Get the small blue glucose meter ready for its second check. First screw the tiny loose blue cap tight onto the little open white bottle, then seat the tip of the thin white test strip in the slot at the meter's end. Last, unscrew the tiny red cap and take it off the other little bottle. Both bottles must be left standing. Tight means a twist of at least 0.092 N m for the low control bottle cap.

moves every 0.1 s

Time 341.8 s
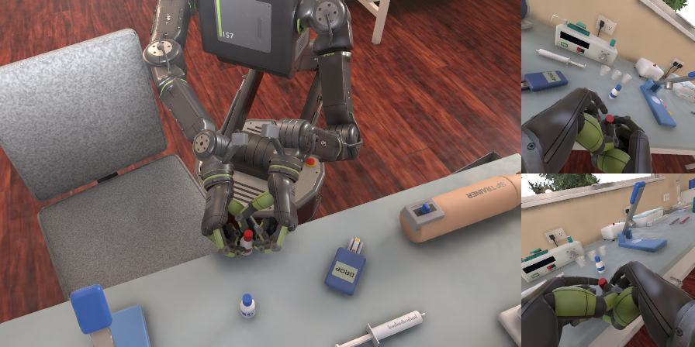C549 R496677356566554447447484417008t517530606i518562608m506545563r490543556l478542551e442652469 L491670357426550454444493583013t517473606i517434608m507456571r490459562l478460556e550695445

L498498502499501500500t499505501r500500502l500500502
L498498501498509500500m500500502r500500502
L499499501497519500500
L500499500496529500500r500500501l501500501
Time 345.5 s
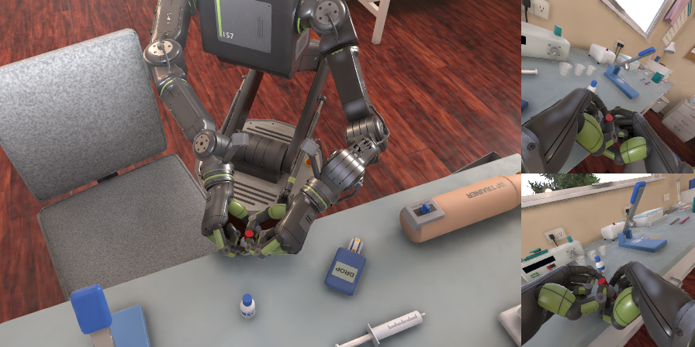C549 R496677356565554447447484417008t517530606i518562608m506545563r490543556l478542551e442652469 L491670358411546495496503600003t518467606i518441608m506456565r490459558l479459553e564688442

L498499504506465501500
L498499503506466502500
L499499503505470501500t500495497i501507496m500499499r500499499l500499499
L499499502503481501500t500498499i500503499m500499500l500499500
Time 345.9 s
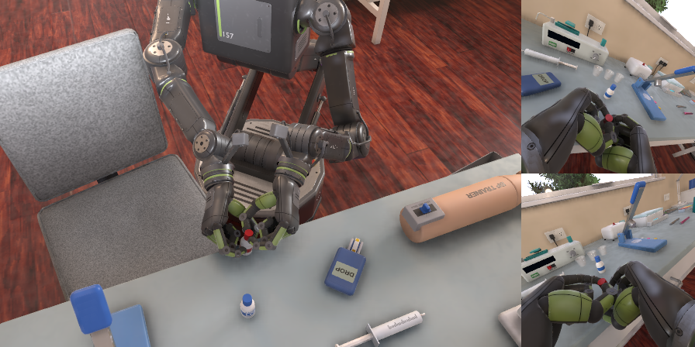C549 R496677356565554447447484417008t517530606i518562608m506545563r490543556l478542551e442652469 L491670357422546457450496586003t517467606i518441608m506456563r490459557l478459551e554695445

Lt500501500i500499500m500500501r500500501l500500501
Lt501504501i500497500r500501501l500501501
Lt500506501i499495500
Lt500507502i499493499m500501504r500500502l501502502
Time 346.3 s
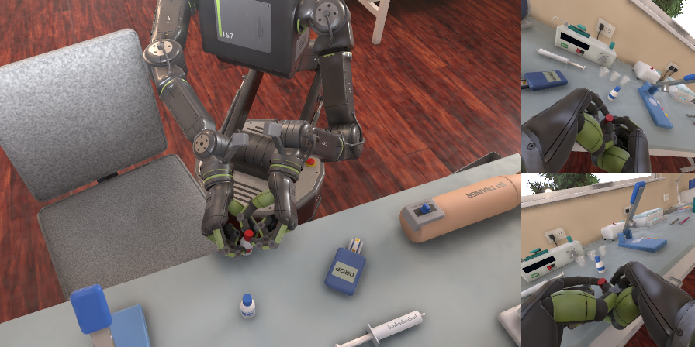C549 R496677356565554447447484417008t517530606i518562608m506545563r490543556l478542551e442652469 L491670357425546453444495583007t517469606i518438609m506456564r490459558l478459552e551696446

Lt500507501i500496499m500500506r500500502l501502503
Lt500506500i500498499m500501507r500501506l501501506
Lm500500506
Lr500500503
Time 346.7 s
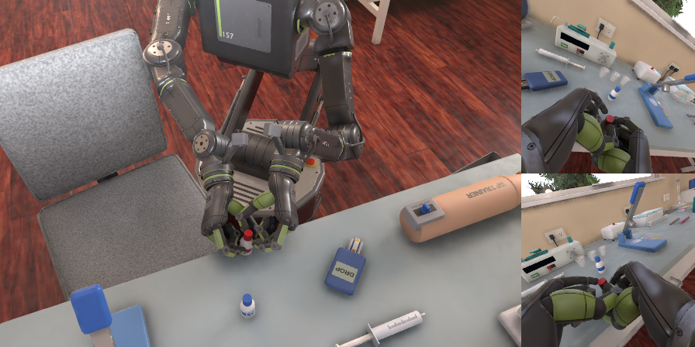C549 R496677356566554447447484417008t517530606i518562608m506545563r490543556l478542551e442652469 L491670357425546453444495583012t518472606i517434608m506457572r490460563l479461557e551696446

Lt499505500m500499502r500500502l500500502
L498499502499508499500r500500502
L499499501497518499500m500500501
L500499500496527499500
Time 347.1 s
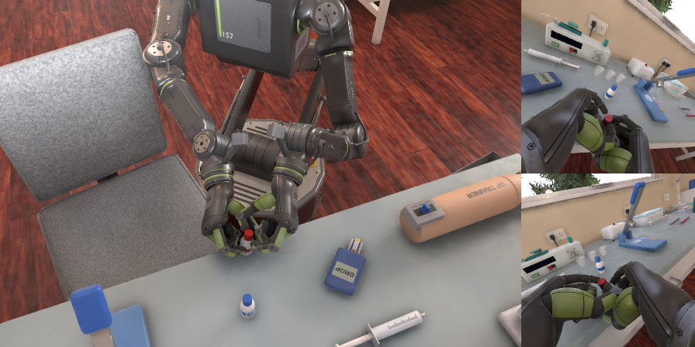C549 R496677356566554447447484417008t517530606i518562608m506545563r490543556l478542551e442652469 L491670357422546458451496587012t518472605i517434608m506456574r490460565l479461559e555695445

L500499500495533499500t498506501
L500498500494535499500
L500498499494535500500t498504501
L501497497494535500500t500497500
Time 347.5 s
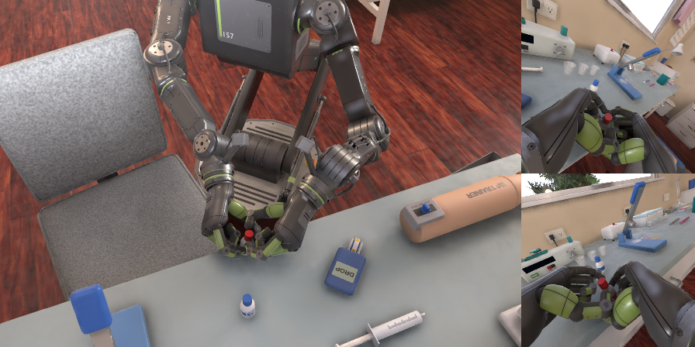C549 R496677356565554447447484417008t517530606i518562608m506545563r490543556l478542551e442652469 L491670358411546502504504600018t517478606i517433608m506457574r490460565l479461559e565686441

Rt500509496i502489496 L500497498494534500500t501495500
L498497500494531500500t501495500
L498498500495526500500
L499498501496519500500
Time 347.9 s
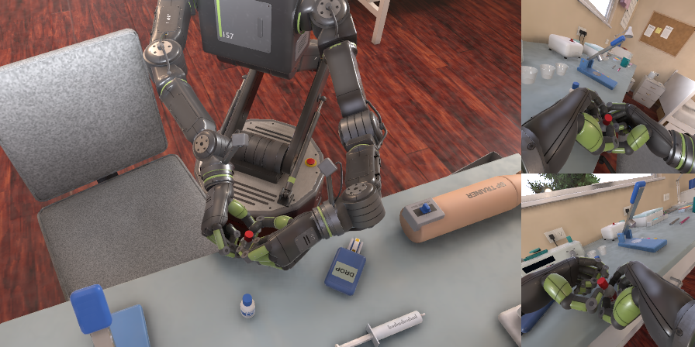C549 R496677356565554447447484417008t518530606i518563609m506545563r490543556l478542551e442652469 L491670358420548537547511587013t517473606i517433608m506457574r490460565l479461559e556672431

L499498502498510500500t500499500
hold
hold
hold
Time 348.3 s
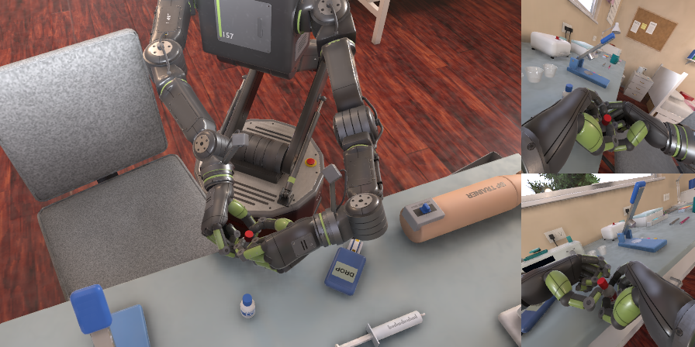C549 R496677356565554447447484417008t518530606i518563609m506545563r490543556l478542551e442652469 L491669358424548544555513582012t517472606i517433608m506457574r490460565l479461559e552668429

hold
hold
L500500500
hold
L500499501
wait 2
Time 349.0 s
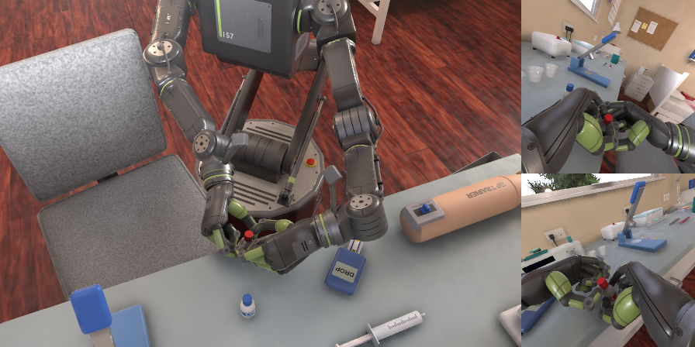C549 R496677356565554447447484417008t518530606i518563609m506545563r490543556l478542551e442652469 L491670358424548543555512583012t517472606i517433608m506457574r490460565l479461559e552667429

L499498501492505491500
L498497501485510482500
L497496501486509483500
L498498501490506488500
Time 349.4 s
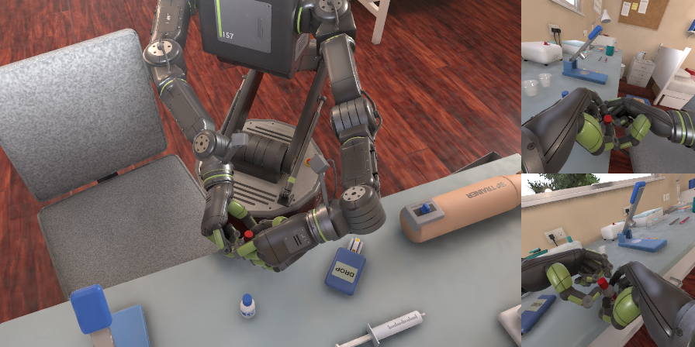C549 R496677356565554447447484417008t518530606i518563609m506545563r490543556l478542551e442652469 L491670358437565542564514575012t517472606i517433608m506457574r490460565l479461559e549659426

L500499501494503494500
L500498502
hold
Rt500509496i502488494
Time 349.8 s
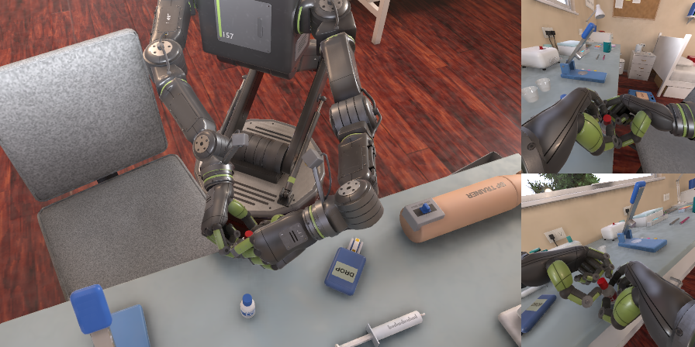C549 R496677356565554447447484417008t518530606i518563609m506545563r490543556l478542551e442652469 L492670358444573539568514572012t517472606i517433608m506457574r490460565l479461559e549658426

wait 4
L499498502
hold
hold
hold
L501499501
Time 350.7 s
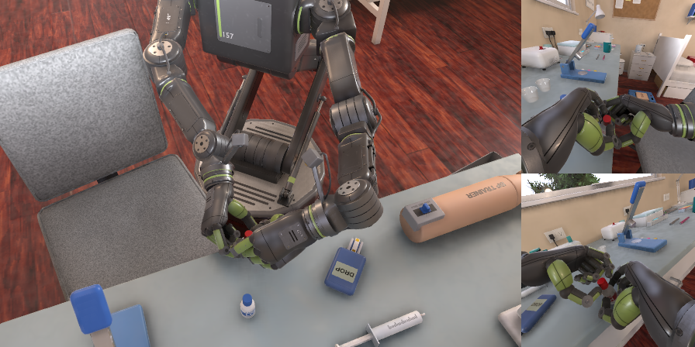C549 R496677356565554447447484417008t518530606i518562609m506545563r490543556l478542551e442652469 L491670358444573539568514572012t517472606i517433608m506457574r490460565l479461559e549658426

L502498500t500496500i500505500
hold
Lt500496500
Li500505500
